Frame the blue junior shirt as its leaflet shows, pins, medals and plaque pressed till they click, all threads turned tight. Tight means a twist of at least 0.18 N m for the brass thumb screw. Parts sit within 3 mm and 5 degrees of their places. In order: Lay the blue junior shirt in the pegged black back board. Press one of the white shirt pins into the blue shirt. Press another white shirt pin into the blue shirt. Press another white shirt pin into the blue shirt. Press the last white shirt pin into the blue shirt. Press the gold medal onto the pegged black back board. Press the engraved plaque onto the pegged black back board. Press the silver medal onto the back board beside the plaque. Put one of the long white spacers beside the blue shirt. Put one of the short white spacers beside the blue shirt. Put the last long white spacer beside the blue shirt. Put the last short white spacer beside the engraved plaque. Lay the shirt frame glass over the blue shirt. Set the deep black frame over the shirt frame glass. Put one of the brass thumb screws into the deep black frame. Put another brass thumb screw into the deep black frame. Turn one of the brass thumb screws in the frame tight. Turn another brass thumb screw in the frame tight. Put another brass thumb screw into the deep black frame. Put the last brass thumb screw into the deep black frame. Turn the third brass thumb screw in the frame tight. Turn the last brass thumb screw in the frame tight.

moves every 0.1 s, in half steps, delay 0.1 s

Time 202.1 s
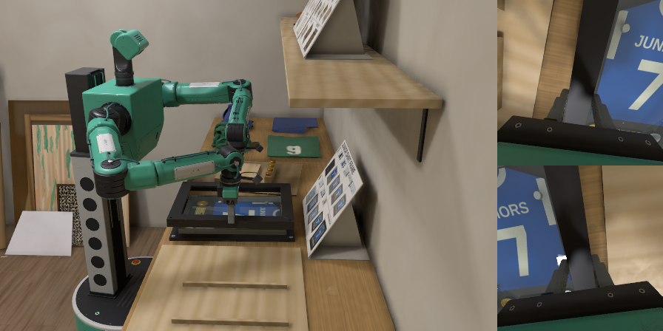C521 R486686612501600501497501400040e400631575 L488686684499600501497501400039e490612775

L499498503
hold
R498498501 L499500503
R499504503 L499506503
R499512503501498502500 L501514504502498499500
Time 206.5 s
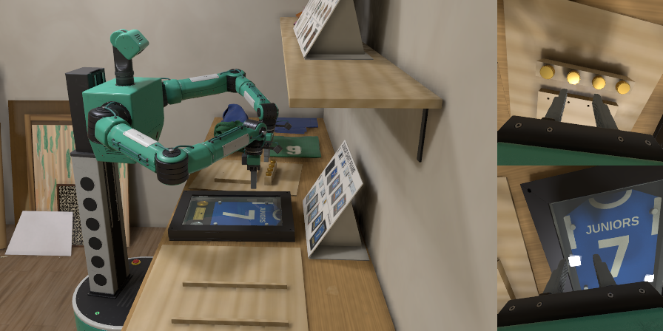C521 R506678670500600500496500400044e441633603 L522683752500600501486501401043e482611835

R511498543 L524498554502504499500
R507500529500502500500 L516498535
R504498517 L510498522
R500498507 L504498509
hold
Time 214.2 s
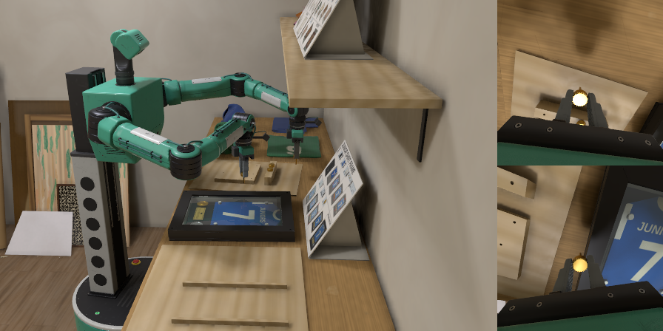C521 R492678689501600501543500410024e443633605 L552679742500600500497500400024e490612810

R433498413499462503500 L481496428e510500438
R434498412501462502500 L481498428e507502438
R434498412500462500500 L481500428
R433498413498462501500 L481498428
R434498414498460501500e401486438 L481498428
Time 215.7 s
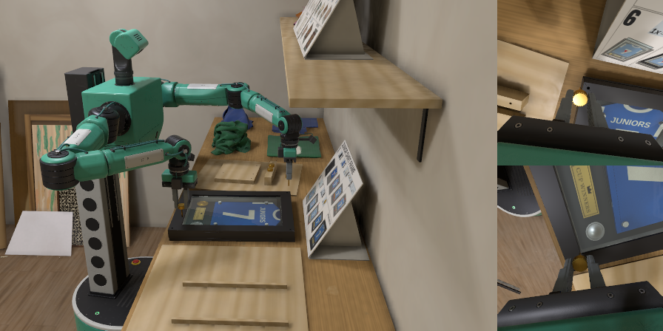C521 R442679620501600501600499490024e362621569 L540679688501600500498500400024e488614766

R476512471 L496506486
R485508484 L497504492
R491504494
hold
hold
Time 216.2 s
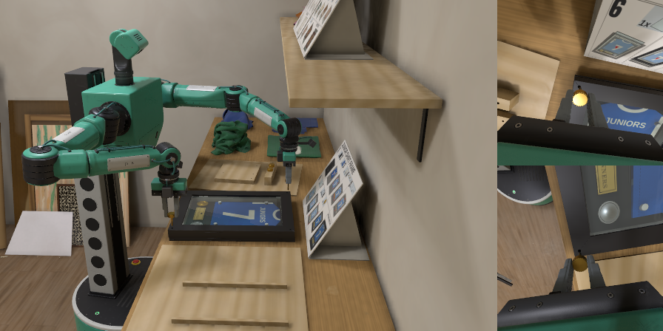C521 R436682611500600500600500497024e352619571 L539681684501600500498500400024e487616761

hold
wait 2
R502496506 L496498505
L497498507
hold
R498498504
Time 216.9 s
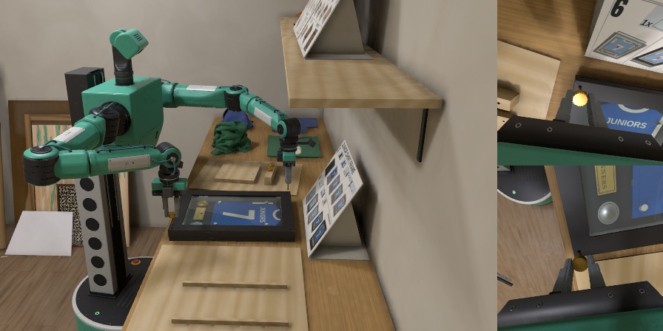C521 R436682612500600500600500497024e353619570 L539681684501600500498500400024e487616762

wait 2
R498502501 L497504502
R498510501500498500500 L494512502501502502500
R498514501 L496516501
R498512501 L497516502
R498510501 L498512504
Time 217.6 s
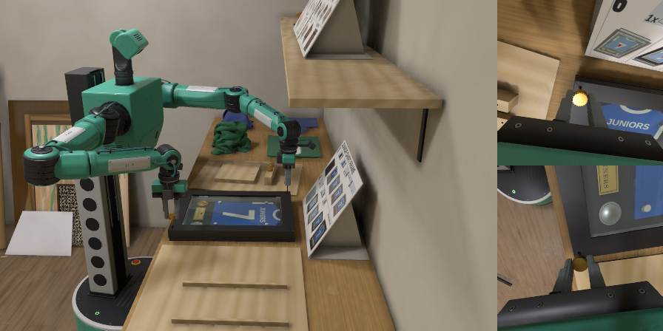C521 R436685612500600500600500498024e353619570 L539684684500600501497501400024e487618761

R499510503 L498510504
L499506503
hold
hold
R498506501 L498506504
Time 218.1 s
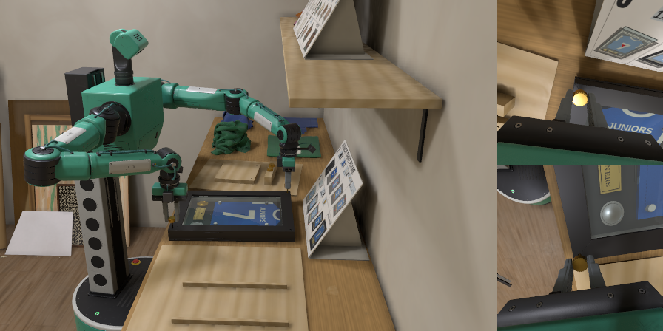C521 R436686612500600500600500498024e353620570 L539687684500600501497501400024e487619761

R499516503 L498516504
R499520503 L497520502
R498518501 L498516501
R498514501 L499512503
R499510503 L498510504
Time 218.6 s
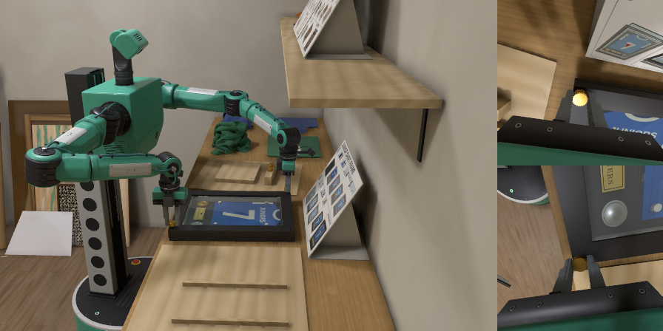C521 R436691612500600500600500498024e354620570 L539691684500600501497501400024e487622760

R499508503 L497508502
R498506501500508500500 L497508502500508500500
R498504501500544500500 L497508502500544500500e496502493
R499504503500584500500 L497508502500584500500e497502495
R498504501500602500500 L497508502500602500500e497510499
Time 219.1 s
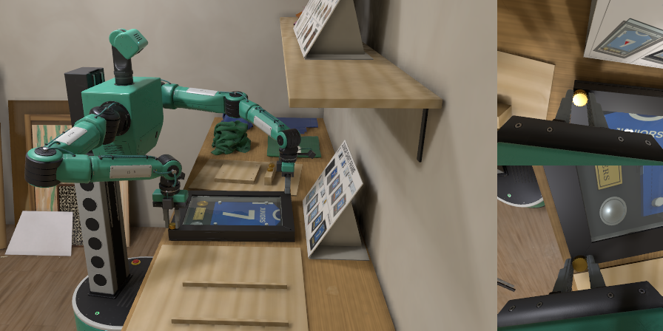C521 R436692612500600500597500476024e354620570 L539692684500600501475501403024e487622760

R498504501500606500500 L497508502500606500500e497510499
R498504501500608500500 L497508502500606500500e497510499
R498504501500608500500 L497508502500606500500e497510499
R497504502501606502500 L497508502500608500500e497510499
R498504504501606502500 L497508502500608500500e497510499
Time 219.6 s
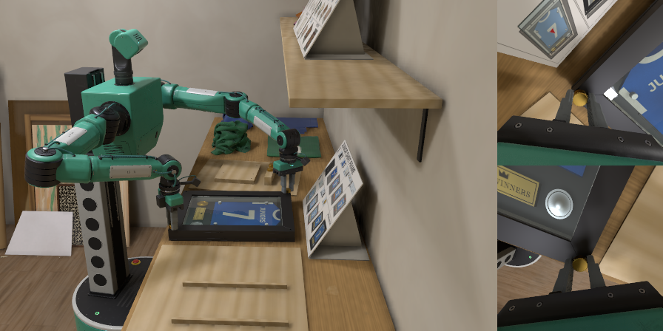C521 R436692612501600500534500406024e354620570 L539692684501600500406501467024e487623760

R498504504500608500500 L498508504500606500500e499510496
R498504504501608502500 L498508504500606500500e500510493
R498504504501608502500 L499508503500608500500e497508495
R498504504501606502500 L499508503500608500500e497508495
R498504504501606502500 L498508501500606500500e497512492
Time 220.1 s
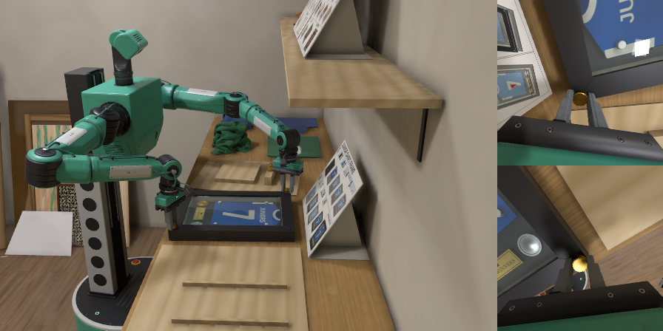C521 R436692612501600500447500415024e354621570 L539692684500600500415500553024e487624761

R498504504501608502500 L498508501500606500500e496512498
R498504504501608502500 L498508501500606500500e497508495
R498504504501606502500 L499508503500608500500e497504495
R498504504501606502500 L498508501500608500500
R498504504501608502500 L498508501500606500500
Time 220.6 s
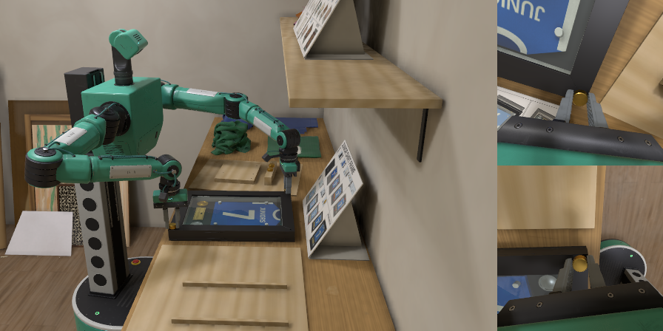C521 R436693612501600500400501507024e354620570 L539692684500600500507500600024e487624760

R498504504501608502500 L498508501500606500500
R498504504500600500500 L498508501500600500500e498504494
R499504503500562500500 L498508501500564500500
R499502503503522501500 L498508501500524500500
hold
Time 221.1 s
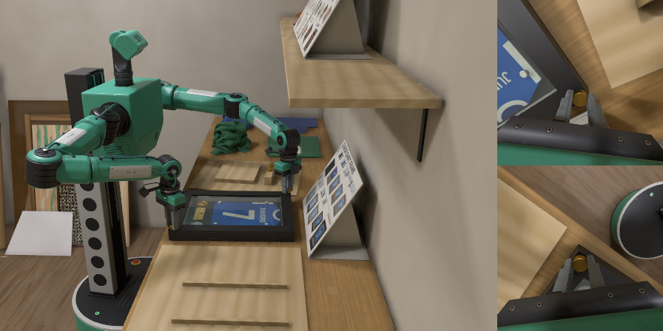C521 R436693612500600499432501574024e354621570 L539692684500600501573499568024e487625761

hold
R499502503500502500510 L498504501500502500510
R499502503500494500509 L498502501500494500509
R499502503501454502500 L499496503500454500500
R495498503500412500500 L498494504499412498500
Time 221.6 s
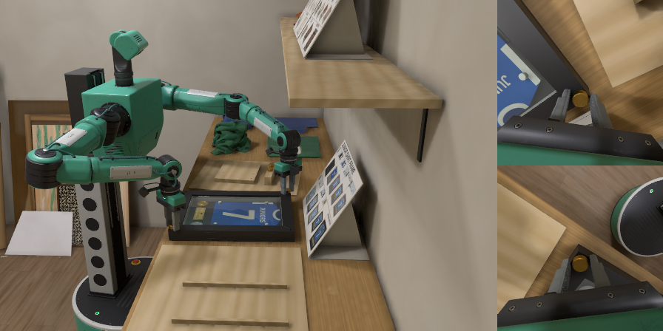C521 R437693612500600500429500571033e354622570 L539693684500600501570500571033e487625761

R495496503502394499500 L496496505499394498500e501498497
R497496502502390499500 L495498503500390500500
R500498500500390500500 L498496501500390500500
R499498503500390500500 L498498501500390500500e497500488
R499498503500390500500 L499498503500390500500
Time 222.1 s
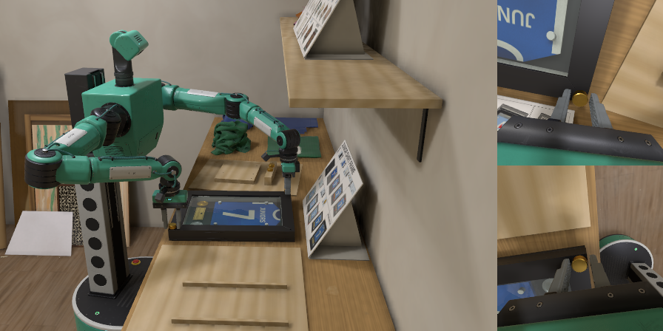C521 R436693612500600500401500490033e354621570 L539692684500600500489500599033e487625761

R497498502499390498500 L498498504500390500500
R497500502499390498500 L498500504500390500500e496498493
R499498503500390500500 L498498504500390500500
R499498503500390500500 L498496501500390500500
R499498503500390500500 L498500501498390501500
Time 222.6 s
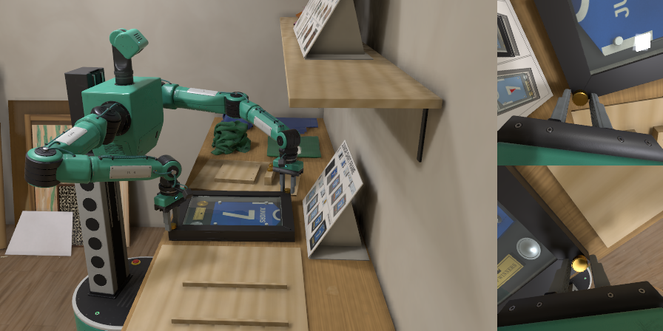C521 R436693612500600500468500405033e354620570 L539692684500600501405500532033e487624761

R498498501500390500500 L497498502500390500500e497498492
R498498501500390500500 L498498504500390500500
R498498501500390500500 L498496501500390500500
R499498503500390500500 L498498504500390500500e497496492
R499498503500390500500 L498500504500390500500
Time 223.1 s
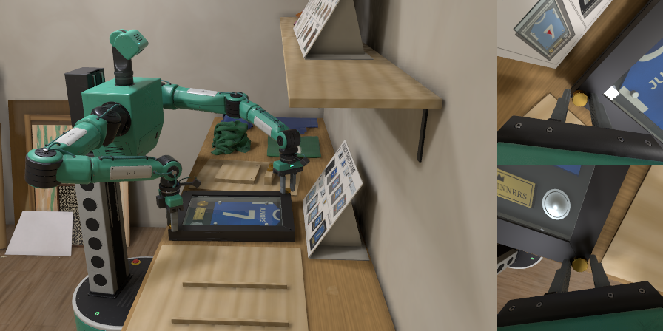C521 R436693612500600500556500417033e354621570 L539692684500600500418500443033e487623761

R498498501502390499500 L498498504500388500500
R497498502502390499500 L497498502500390500500
R497498502499390498500 L497498502500390500500e496496493
R499498503499390498500 L497498502498390501500
R499498503500390500500 L499498503500390500500
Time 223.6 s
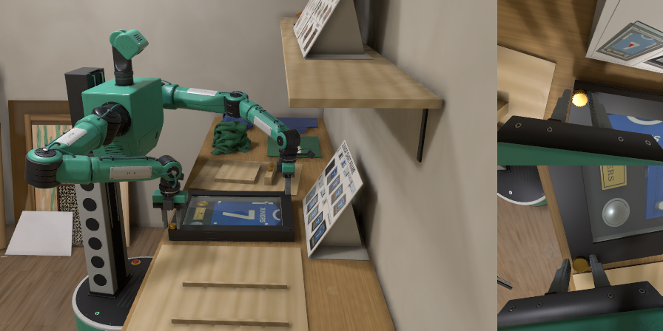C521 R436693612500600500599500517033e354620570 L539692684500600501518501402033e487622761

R499498503500390500500 L499500503500390500500e496498493
R498498501501390497500 L497498502500390500500
R498498501501390497500 L497496502500390500500
R497496502500390500500 L497496502500390500500
R499498503500390500500 L499498503500390500500e496496493
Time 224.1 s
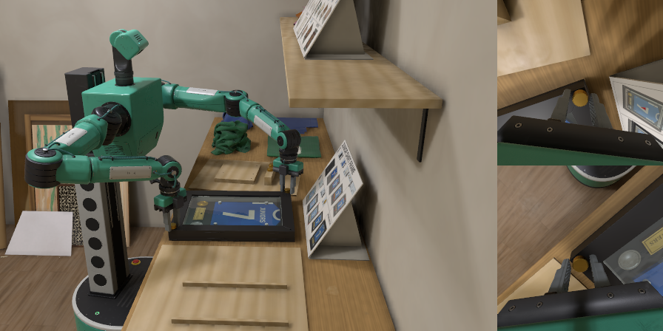C521 R436693612501600500546499589033e354621570 L539693684500600501589500455033e487621760

R499498503500398500467 L499498503500396500467
R498498501500436500500 L498496501499436498500
R498498501500484500500 L497498502500486500500
R498498501500542500500 L498498504500542500500
R498498501500588500500 L498498504499586498500
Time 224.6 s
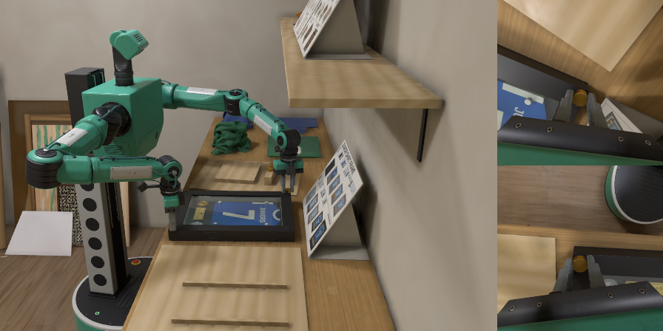C521 R436693612500600500484500599024e354621570 L539692684500600500599500517024e487621760

R498498501500606500500 L498498504499606498500e499502496
R497498502498610501500 L498498504500610500500
R497498502498610501500 L498498504500612500500
R497498502500610500500 L498498504499612498500
R497496502498610501500 L499498503499610498500e499504491
